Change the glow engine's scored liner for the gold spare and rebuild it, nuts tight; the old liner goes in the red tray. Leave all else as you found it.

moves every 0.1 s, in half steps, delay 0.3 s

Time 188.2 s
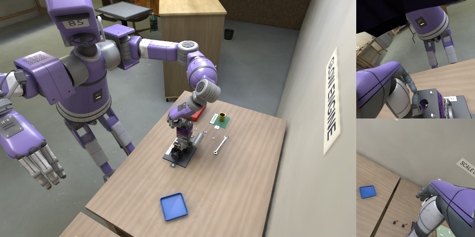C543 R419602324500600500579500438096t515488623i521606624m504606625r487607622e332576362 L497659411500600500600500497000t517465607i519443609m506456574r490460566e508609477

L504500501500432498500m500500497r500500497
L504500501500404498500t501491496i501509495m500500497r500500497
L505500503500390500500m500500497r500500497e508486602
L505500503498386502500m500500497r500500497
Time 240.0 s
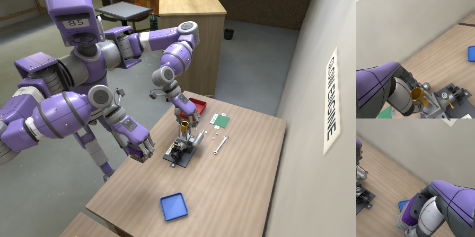C543 R464641366500600500588500453050t516513624i521579625m504579626r488579622e376605342 L503658414500600500412500547030t514471624i522432627m504420625r488420622e509595495

L500512500
L498512500
L498512500
L498510500
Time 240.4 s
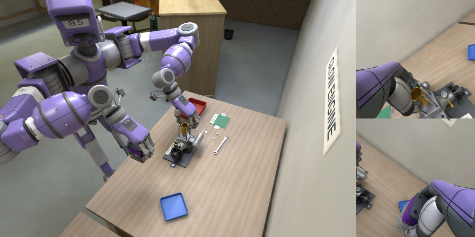C543 R464641366500600500588500453050t516513624i521579625m504579626r488579622e376605342 L503661414500600500412500547030t514471624i522431627m504420625r488420622e509597495

L500510502
L500510502
L500512500
L498512500
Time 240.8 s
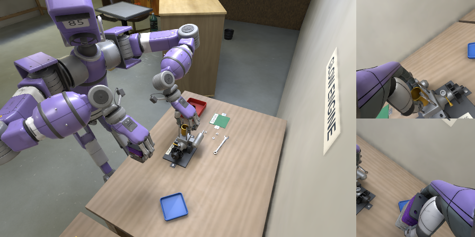C543 R464641366500600500588500453050t516513624i521579625m504579626r488579622e376605342 L503663414500600500412500547030t514471624i522431627m504420625r488420622e509598495

L498512500
L498510500
L500508500
L500506500
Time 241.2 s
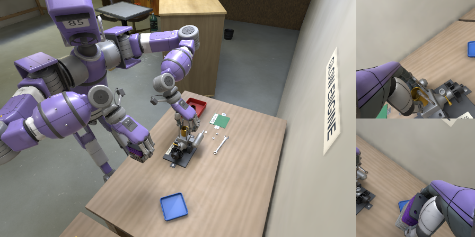C543 R464641366500600500588500453050t516513624i521579625m504579626r488579622e376605342 L503666414500600500412500547030t514471624i522431627m504420625r488420622e509599494

L500506500
L500506500
L500506500
L500506500e500498498
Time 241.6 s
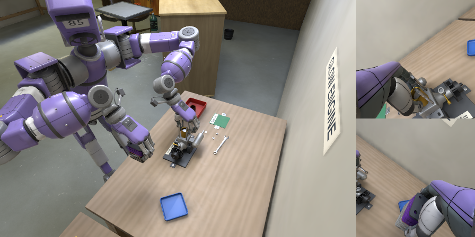C543 R464641366500600500588500453050t516513624i521579625m504579626r488579622e376605342 L503667414500600500412500547030t514471624i522431627m504420625r488420622e510600494

L500500500
hold
Lt501498501
Lt502498501
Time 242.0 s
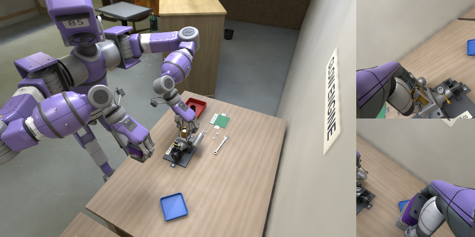C543 R464641367500600500588500453050t516513624i521579625m504579626r488579622e376605342 L503668414500600500412500547030t514471624i522431627m504420625r488420622e509600494

Lt502496501
Lt503491499
Lt504490498i499508498
Lt502496499i500504499
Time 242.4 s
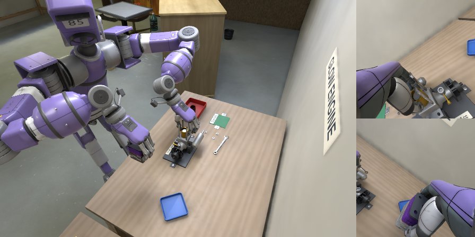C543 R464641366500600500588500453050t516513624i521579625m504579626r488579622e376605342 L503668414500600500412500547032t514473626i522433627m504420625r488420622e509600494

Lt500501500i500501500
Lt499502500i500499500m500499500r500499500
Lt500503500m500498500r500498500
Lt500503500i500498500m500497500r500497500
Lt500505500i500497500m500495500r500495500
L500490502t501511499i499488498m500491500r500491500
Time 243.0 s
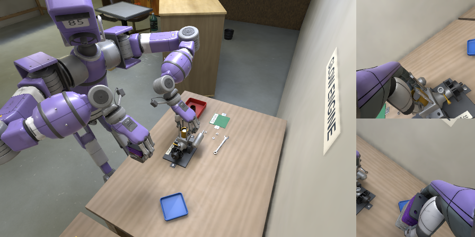C543 R464641366500600500588500453050t516513624i521579625m504579626r488579622e376605342 L503668414500600500412500547034t513474626i522431627m504420625r488419622e509600494

L500474502i499490499
L500454500i499494499m500497500r500497500
L500442500t501502500m500501500r500501500
L502438502m500503500r500503500
